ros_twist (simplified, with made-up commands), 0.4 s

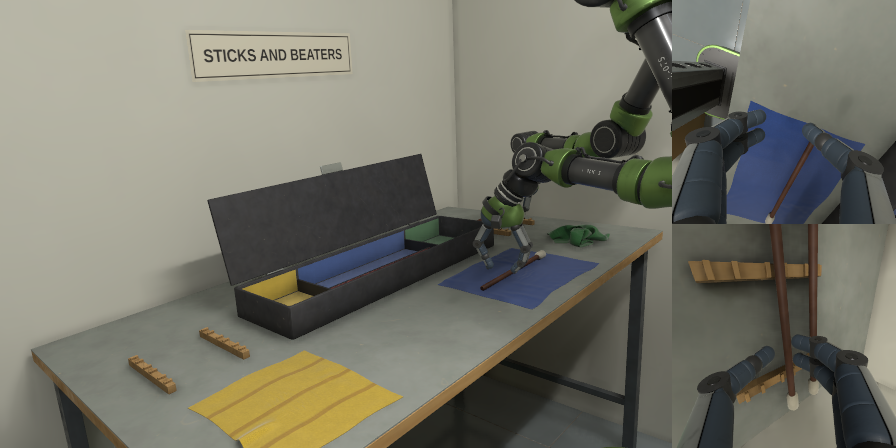R 627 -407 866, 55 0 -84, 84 0 55, 19, tips 0 -19 146, 12 17 147, -12 17 147. L 301 206 902, 0 0 -100, 97 26 0, 40, tips 0 29 145, 12 -28 146, -12 -28 147. Base. Camera -282 1231 1295, 72 -66 -24, -69 -72 -8

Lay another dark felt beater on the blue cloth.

right_twist: {linear: {x: 0.003, y: 0.000, z: -0.001}, angular: {x: 0.00, y: 0.00, z: 0.00}}
right_gripper: {position: 0.019}
right_thumb: {thumb_x: 0.000, thumb_y: 0.000, thumb_z: 0.000}
right_index: {index_x: 0.000, index_y: 0.000, index_z: 0.000}
right_middle: {middle_x: 0.000, middle_y: 0.000, middle_z: 0.000}
left_twist: {linear: {x: 0.000, y: 0.000, z: 0.000}, angular: {x: 0.00, y: 0.00, z: 0.00}}
left_gripper: {position: 0.039}
left_thumb: {thumb_x: 0.000, thumb_y: 0.000, thumb_z: 0.000}
left_index: {index_x: 0.000, index_y: 0.000, index_z: 0.000}
left_middle: {middle_x: 0.000, middle_y: 0.000, middle_z: 0.000}
cmd_vel: {linear: {x: 0.000, y: 0.000}, angular: {z: 0.000}}
